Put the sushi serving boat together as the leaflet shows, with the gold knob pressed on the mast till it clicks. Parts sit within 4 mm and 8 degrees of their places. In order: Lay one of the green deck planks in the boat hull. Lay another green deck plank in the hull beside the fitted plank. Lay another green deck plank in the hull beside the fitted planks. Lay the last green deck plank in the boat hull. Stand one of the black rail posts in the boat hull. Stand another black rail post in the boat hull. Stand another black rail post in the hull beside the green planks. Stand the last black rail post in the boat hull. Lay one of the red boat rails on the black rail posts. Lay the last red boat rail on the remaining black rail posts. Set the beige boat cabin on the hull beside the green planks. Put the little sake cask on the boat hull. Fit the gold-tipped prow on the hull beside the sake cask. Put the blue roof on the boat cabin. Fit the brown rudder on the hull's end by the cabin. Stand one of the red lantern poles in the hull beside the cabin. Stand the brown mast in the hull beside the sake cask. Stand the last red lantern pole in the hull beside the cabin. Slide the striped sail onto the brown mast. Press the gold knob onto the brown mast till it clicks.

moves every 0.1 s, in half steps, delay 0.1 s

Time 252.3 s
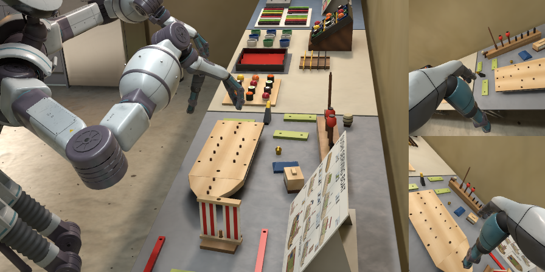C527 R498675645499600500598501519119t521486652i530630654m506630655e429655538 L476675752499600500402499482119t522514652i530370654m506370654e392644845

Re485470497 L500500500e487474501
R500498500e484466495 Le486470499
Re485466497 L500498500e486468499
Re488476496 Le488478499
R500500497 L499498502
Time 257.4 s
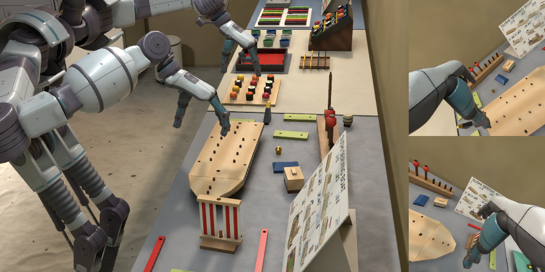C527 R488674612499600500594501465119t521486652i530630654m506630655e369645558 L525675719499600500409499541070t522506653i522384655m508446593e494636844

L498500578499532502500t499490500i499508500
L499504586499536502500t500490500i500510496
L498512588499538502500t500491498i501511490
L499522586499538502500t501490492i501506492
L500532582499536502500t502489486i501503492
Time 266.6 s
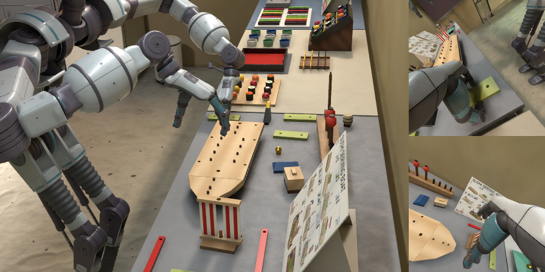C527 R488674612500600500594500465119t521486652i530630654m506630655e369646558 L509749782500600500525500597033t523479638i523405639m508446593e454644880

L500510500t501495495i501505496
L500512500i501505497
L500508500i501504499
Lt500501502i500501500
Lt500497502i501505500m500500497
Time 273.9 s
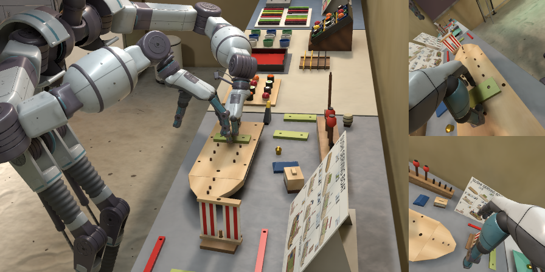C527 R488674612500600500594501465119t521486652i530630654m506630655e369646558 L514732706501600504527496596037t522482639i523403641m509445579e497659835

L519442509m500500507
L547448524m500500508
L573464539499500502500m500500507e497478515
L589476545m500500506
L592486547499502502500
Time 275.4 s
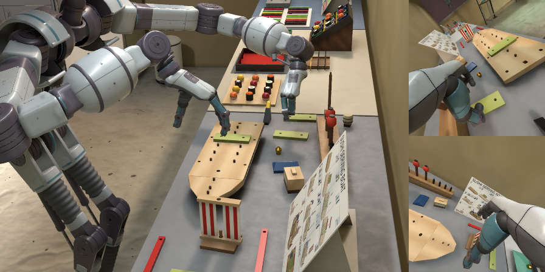C527 R488674612499600500594501465119t521486652i530630654m506630655e369646558 L569729734499600500530501595034t523480638i523405640m509445592e499658831

L508542503
L501526498
L500514500500500500500
L500506500
L500504500
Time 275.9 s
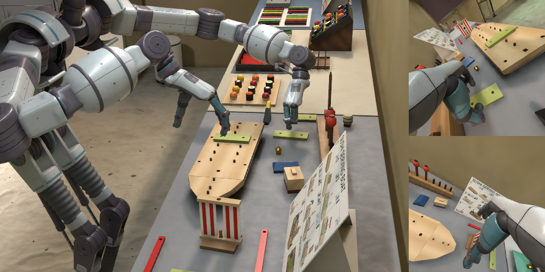C527 R488674612500600500594500465119t521486652i530630654m506630655e369646558 L571738735499600500530501595034t523480638i523405640m509445592e500663828

hold
hold
hold
L501506498e502496497
L502514497e503500492
L502526494e501508491
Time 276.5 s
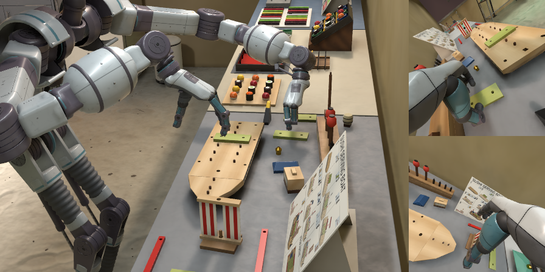C527 R488674612500600500594501465119t521486652i530630654m506630655e369646558 L571739735499600500530500595034t523480638i523405640m509445592e500663828

L500536497e500514490
L500540500
L500536500
L498532499
L500522500
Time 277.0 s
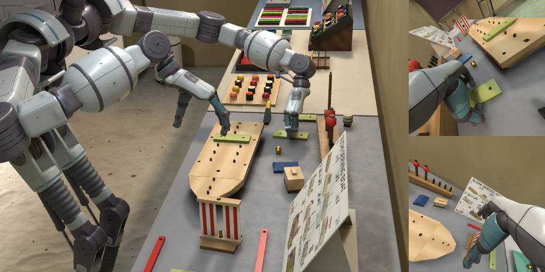C527 R488674612499600500594501465119t521486652i530630654m506630655e369645558 L571747734499600500530501595034t523480638i523405640m509445592e500666825

L502512501
hold
Lt500499500
hold
Lt501498497i501502497
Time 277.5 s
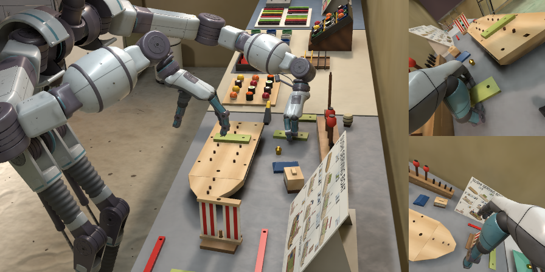C527 R488674612500600500594500465119t521486652i530630654m506630655e369645558 L571749734499600499530501595034t523479638i523405640m509445592e500668824

L500508500t501495495i501505495
L500508500
L500504500i501504499
Lt500499502i500502500
Lt500496502i501506500m500500496
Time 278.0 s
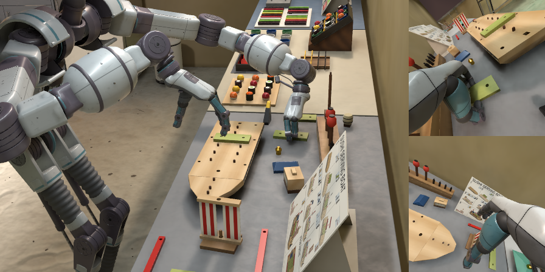C527 R488674612500600500594501465119t521486652i530630654m506630655e369645558 L571751734499600500530501595028t524475634i525408635m509445592e500668824

Lt500492500i501509498
Lm500500496
Lt501490495i501510496m500500496
Lm500500496
Lm500500496
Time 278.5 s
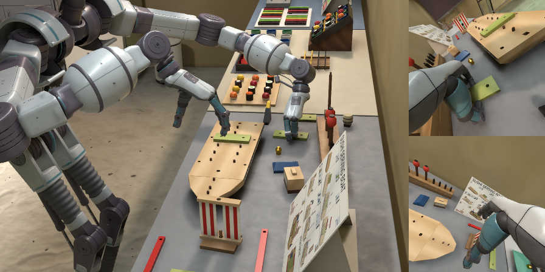C527 R488674612499600500594501465119t521486652i530630654m506630655e369645558 L571751734499600500530500595026t524475634i525410635m509445586e500668824

L500498500m500500496
L500486500
L498468499501500498500t501491498m500500496
L495446496
L489430492503500500500e504462518
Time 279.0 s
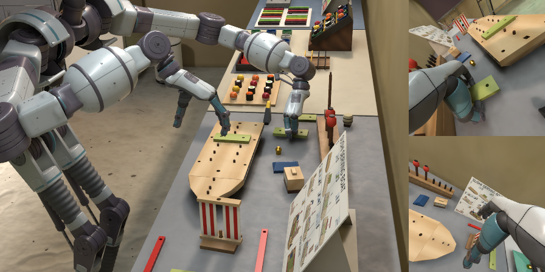C527 R488674612499600500594501465119t521486652i530630654m506630655e369645558 L571746734500600500530500595026t524474633i525410635m509445580e500667825

L473418480506498499500e505454521
L456414468506498499500e501454523
L437424457506498499500
L423440449506498499500
L412462441507498500500
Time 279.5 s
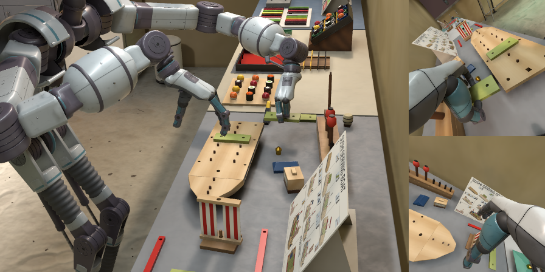C527 R488674612500600500594501465119t521486652i530630654m506630655e369646558 L560727727502600505528495596026t524474634i525410635m509445579e500657831

L410474437506498499500e503484500
L407488434504498501500e506490492
L406494436504498501500e508492489
L403502436506500499500e511498481
L406504436506500499500e513500475
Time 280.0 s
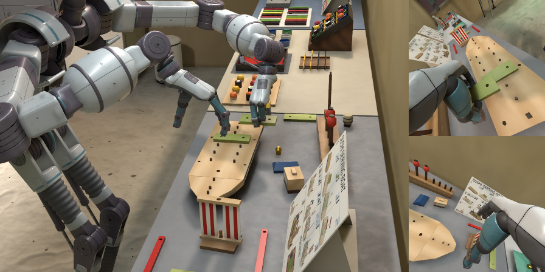C527 R488674612499600500594501465119t521486652i530630654m506630655e369646558 L536722711502599511526489596026t524474634i525410635m509445579e500653831

L408506436504498498500e515502466
L412516438506498499500e517506463
L422524448e514510463
L439530458503500500500
L465530477
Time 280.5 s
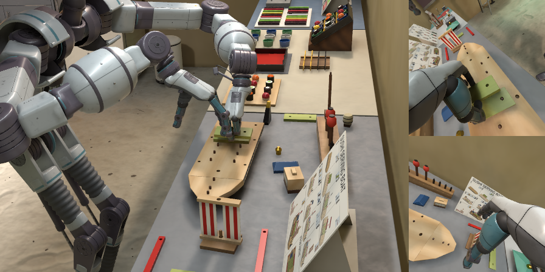C527 R488674612499600500594501465119t521486652i530630654m506630655e369646558 L514726696504599516525484595026t524474634i525410635m509445579e505654822

L484528491
L497518500
L500510500
hold
L498504499
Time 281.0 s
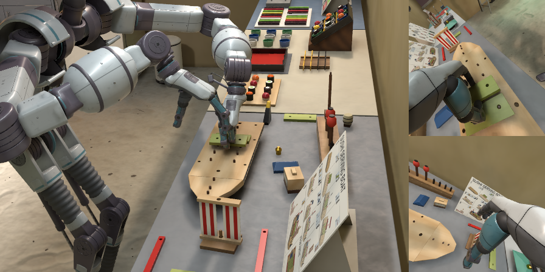C527 R488674612499600500594501465119t521486652i530630654m506630655e369646558 L511731694504599516525483595026t524474634i525410635m509445579e505657819

hold
L500500500
L502498501500498500500
hold
L500500500
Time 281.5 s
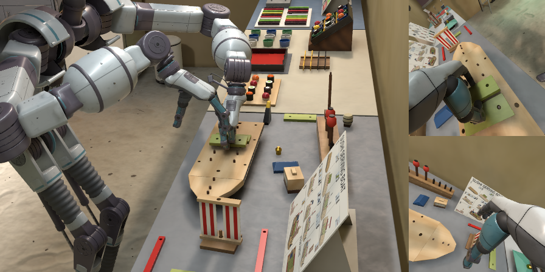C527 R488674612500600500594501465119t521486652i530630654m506630655e369645558 L511731694504599516524483596026t524474634i525410635m509445579e505657819

hold
L501504498497500500500
L502508497496500499500
L503512500
L502510501
L500510500
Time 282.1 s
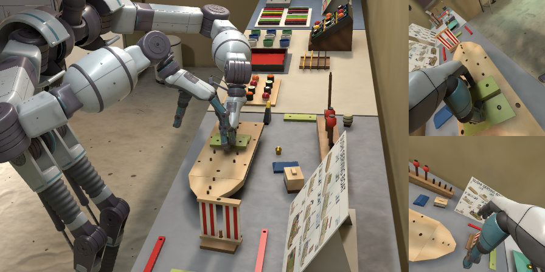C527 R488674612499600500594501465119t521486652i530630654m506630655e369646558 L511733693504599514524485596026t524474634i525410635m509445579e505659819

L498512499
L500510500
L500500500
hold
hold
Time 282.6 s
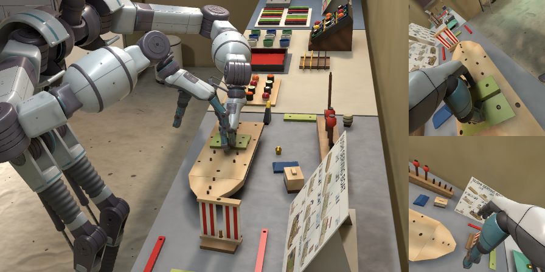C527 R488674612499600500594501465119t521486652i530630654m506630655e369646558 L511734693505599514524485596026t524474633i525410635m509445579e504659819

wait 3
L500500500t500493498i501507498m500499499
L500498500t500498499i500503499m500499500
L500494500t500501500i500499500m500501500
L500492500m500501501
L500492500t500501500
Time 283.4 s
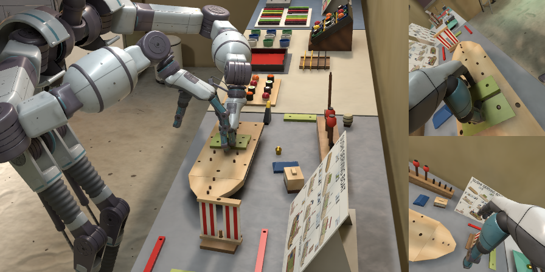C527 R488674612499600500594501465119t521486652i530630654m506630655e369646558 L511734693504599514524485596028t524475634i525408635m509445579e504659819

L500492500t500501500i500499500
L500488500t497503504i499498504
L502480501t499504505i499497506
L507460508499500502500t499503504i499498504m500500503
L515444516m500500507
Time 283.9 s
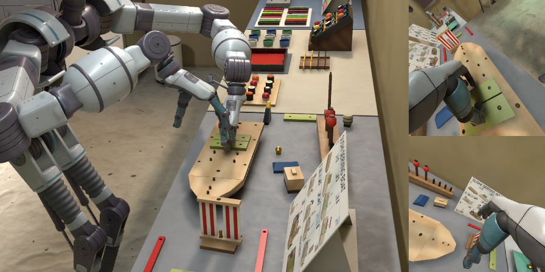C527 R488674612500600500594501465119t521486652i530630654m506630655e369646558 L511731693504599514524485596033t523479637i524405639m509445580e505658820

L538448540497498500500t499499500m500500507
L559466565497498500500t500499499m500500508e480476555
L574480581496498502500m500500506e474480560
L577488584496500502500t501500500m500500505e471488556
L579494582496500502500e473494550
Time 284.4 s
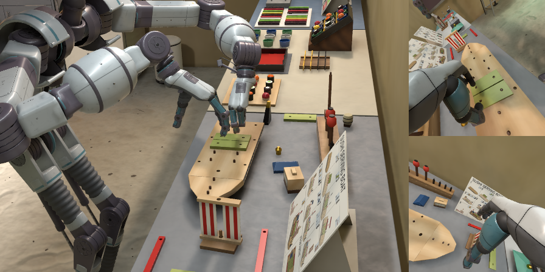C527 R488674612500600500594501465119t521486652i530630654m506630655e369646558 L522720705504599511523488596033t523479638i523404640m509446590e501652831

L577498581e475496544
L577500581497500500500e477498538
L579500582497498500500e479496532
L576504585496498502500e483498527
L577502584e486498519
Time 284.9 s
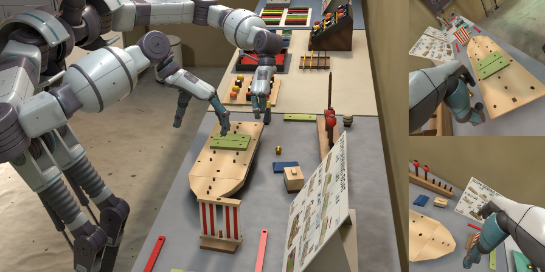C527 R488674612500600500594500465119t521486652i530630654m506630655e369646558 L542719726502600508523492597033t523479638i523404640m509446593e494651842

L577502584497500500500e489500515
L578500579497498500500e494500508
L577506581499498502500e498504503
L577506581497500500500e501504498
L577514581497500500500e503506492
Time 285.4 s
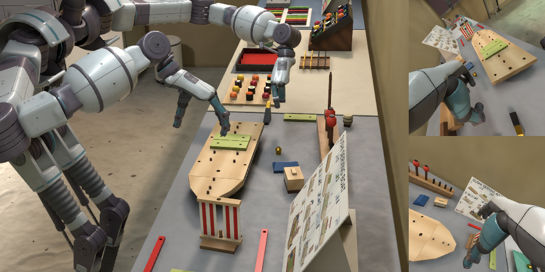C527 R488674612500600500594500465119t521486652i530630654m506630655e369646558 L562720748501600504522496597033t523479638i523404640m509446593e492652845

L575524580497498500500e509510484
L572536575e512516477
L564548569499500502500e514522471
L549558551497500500500e514524471
L532564531
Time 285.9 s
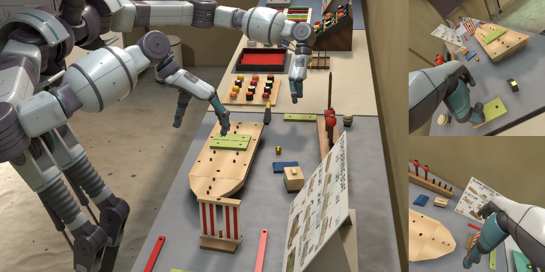C527 R488674612500600500594500465119t521486652i530630654m506630655e369645558 L581727768499600500522500598033t523479638i523404640m509446593e494655841

L515552513
L503536502
L500518500
L500510500
L500506500
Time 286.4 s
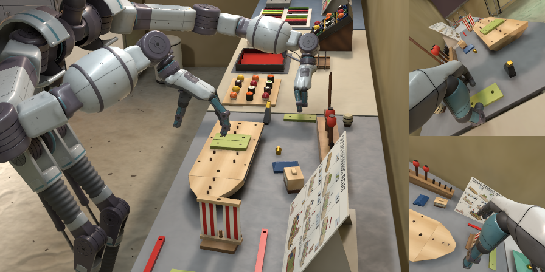C527 R488674612500600500594500465119t521486652i530630654m506630655e369645558 L585738772499600499522501598033t523479638i523404640m509446593e496660836

hold
hold
hold
L501506496
L502514494
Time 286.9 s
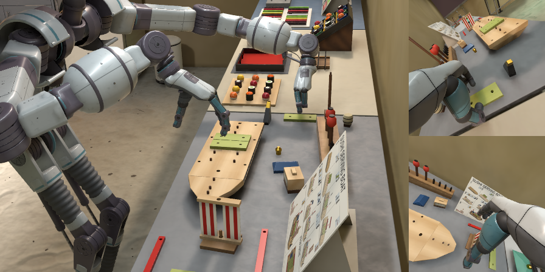C527 R488674612499600500594501465119t521486652i530630654m506630655e369646558 L585739772500600499522501598033t523479638i523404640m509446593e496661836

L502526494
L501532496
L500536497
L500534500
L499530502
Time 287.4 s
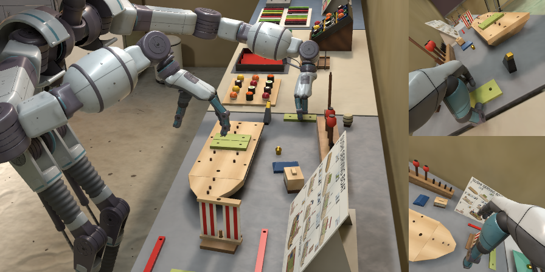C527 R488674612499600500594501465119t521486652i530630654m506630655e369646558 L586746771500600499522501598033t523479638i523404640m509446593e496664833

L500522500
L500510500
hold
hold
hold
L500510500t501497495i501503495
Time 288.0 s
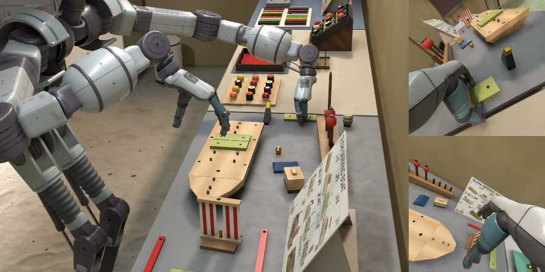C527 R488674612500600500594501465119t521486652i530630654m506630655e369645558 L585749771500600499522501598033t523479638i523405640m509446593e496666832

L500512500t501495495i501505495e502498497
hold
Lt500501502i500500501
Lt499499502i500503500m500500498
Lt500494501i501507499m500501496
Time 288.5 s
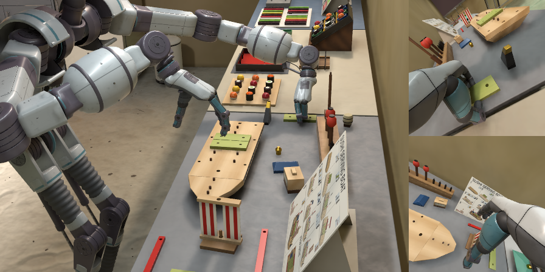C527 R488674612500600500594501465119t521486652i530630654m506630655e369645558 L585750771500600499522501598028t524476635i524408636m509446593e497666832

L502504501t500491499i501509497
Lm500500496
Lt501490496i502510497m500500496
Lm500500496
L500500500m500500496
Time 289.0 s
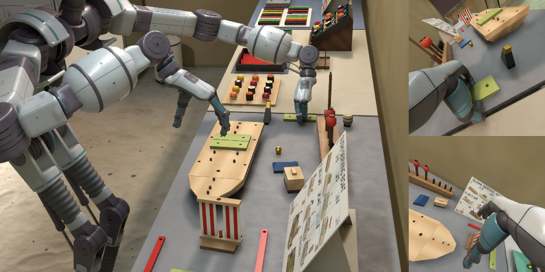C527 R488674612500600500594501465119t521486652i530630654m506630655e369645558 L586751771500600500522500598026t524474634i525410635m509446586e497666832

L500488500m500500496
L498470499
L496446495t501491497i501509497m500499497
L491430489503500500500
L479418475e493458530
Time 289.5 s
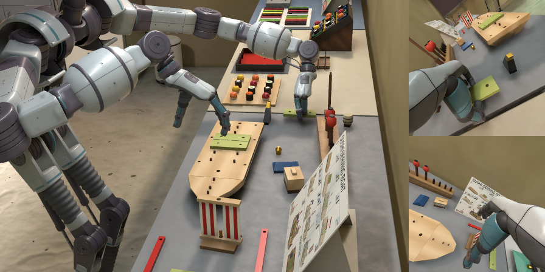C527 R488674612499600500594501465119t521486652i530630654m506630655e369645558 L585743770500600500522500598026t524474634i525410635m509446581e496664834

L463414458503502500500m500499498e491454533
L448426442504502501500
L440442429504502501500
L433460422503500500500
L430472416503500500500e499484509
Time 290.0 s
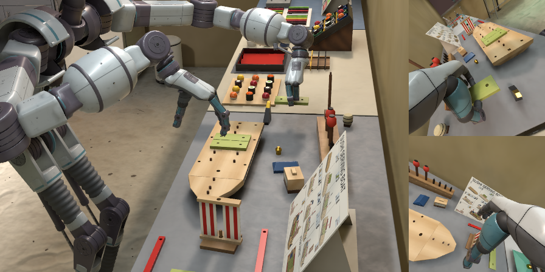C527 R488674612499600500594501465119t521486652i530630654m506630655e369645558 L573725757501600504523496597027t524474633i525410635m509444578e494654841

L427484414503502500500
L427490414503502500500
L424498415
L425498413502500501500e512498484
L427500414503502500500e515498476
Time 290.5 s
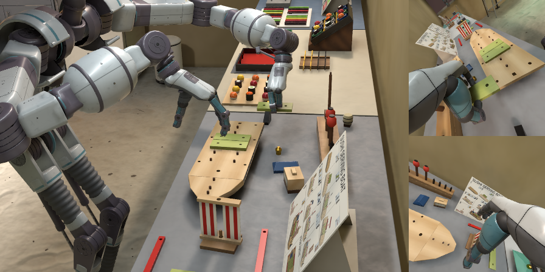C527 R488674612499600500594501465119t521486652i530630654m506630655e369646558 L554722735502600507523492597027t524474633i525410635m509444578e494653842

L428498412503502500500e518498471
L427500414503502500500e519500467
L425502413503502500500e523504462
L427498414503500500500e523502458
L425502413503500500500e527504450
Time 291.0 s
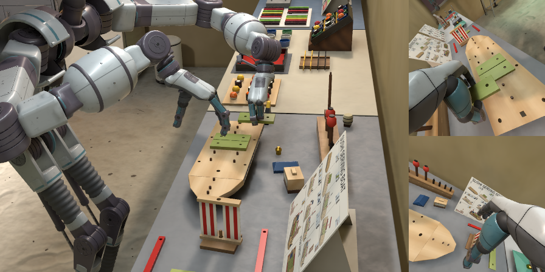C527 R488674612499600500594501465119t521486652i530630654m506630655e369645558 L535722713503599511524489596027t524474633i525410635m509444578e499652834

L427498414503502500500e526504444
L427504414503502500500e526506440
L427510414503502500500e526508434
L429516418503500500500e525512432
L439520428503500500500e519514437
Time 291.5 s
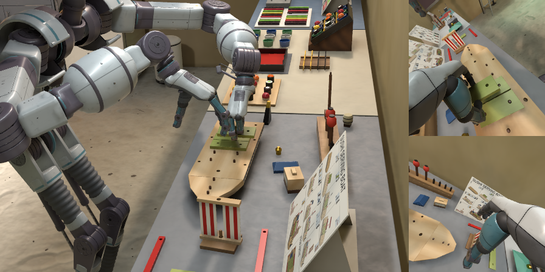C527 R488674612499600500594501465119t521486652i530630654m506630655e369646558 L516723690503599515525485596027t524474633i525410635m509444578e506653818

L451528445e513516448
L472528467
L488528489500502500500
L498518499
L500510500
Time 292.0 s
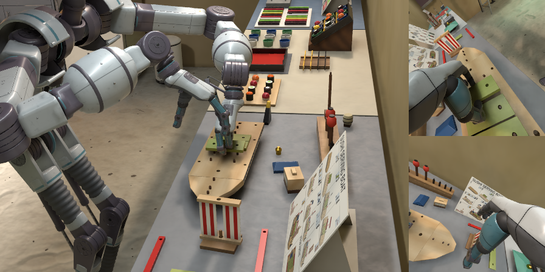C527 R488674612499600500594501465119t521486652i530630654m506630655e369646558 L507730681504599516526483595027t524474633i525410635m509444578e509657807

L500506500
L500502500
hold
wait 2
L500502500
L500506500497500500500
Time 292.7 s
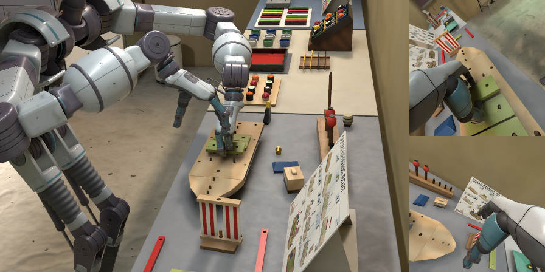C527 R488674612499600500594501465119t521486652i530630654m506630655e369645558 L507731681504599516526483595027t524474633i525410635m509444578e509658807

L500512500496500499500
L500512500
L500512500
L500512500
L500512500
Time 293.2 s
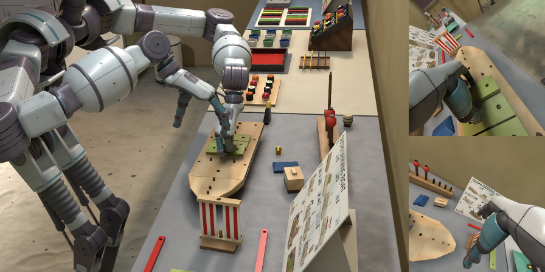C527 R488674612500600500594501465119t521486652i530630654m506630655e369645558 L507734680504599514526485595027t524474633i525410635m509444578e508660808

L500510500
L500500500
hold
hold
hold
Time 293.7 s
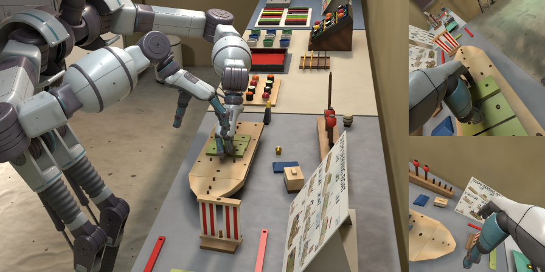C527 R488674612499600500594501465119t521486652i530630654m506630655e369645558 L507734680504599514526485595027t524474633i525409635m509444578e508660807

hold
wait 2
Ri498500500m500484500
Ri495500500m500452488
Ri493500499m502432459
Ri494500499m503447443
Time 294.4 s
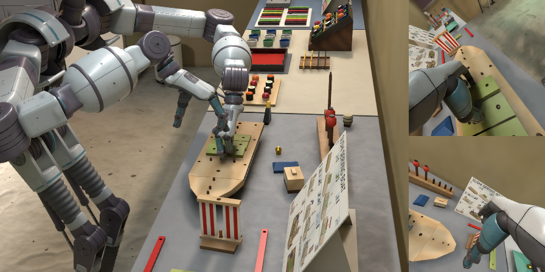C527 R488674612500600500594501465104t521486652i526629653m506593647e369645558 L507734680504599514526485595027t524474633i525409635m509444578e508660807

Rm503477456
Rm501495480
Rm500499494
hold
hold
R498500486500504500500t500502500i500491502 Lt501494499i501507498
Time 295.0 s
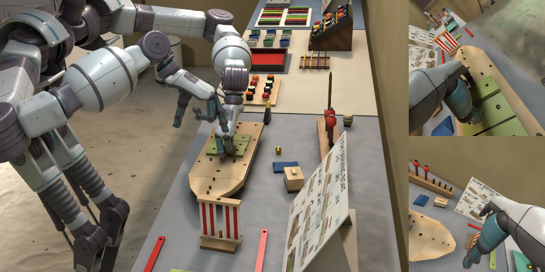C527 R488674612500600500594501465085t521486652i522629653m508554593e369645558 L507734680504599514526485595027t524474633i525409635m509444578e508660807

R497500470500510500500t500505501i500488502 L500498500t500498500i500503500
R492500450500518500500t500508501i500487501 L500494500t500501500i500499500
R490500436500524500500t500509501i500489500 L500492500
R486498418500530500500t500510500i500490500 L500492500t500501499
R485498405500536500500t500510500i500490498 L500492500t500501500i500499500
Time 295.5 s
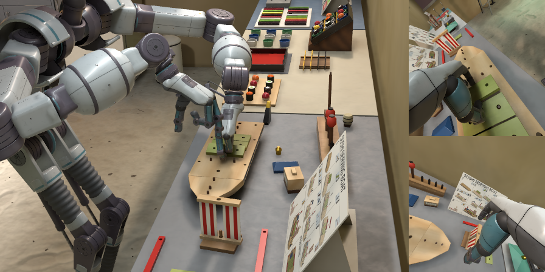C527 R487674603499600500589501455068t522495653i522613654m508554593e365645557 L507733680504599514526485595029t525475633i525407635m509444578e508660808

R484500399498538499500t500510500i500490493 L500488500t497503504i499498504
R484502397497538500500t499510500i500493492 L500480500t499504505i499497506
R484504397499538502500t500510497i501495492 L500460500499496502500t499502504i499498504m500501504
R484510397499538502500t501511490i501496492 L502436501499492502500t499501502m500500507
R484522399497538500500t502510490i500498499 L502412507498488499500i500500499m500500507e504454518
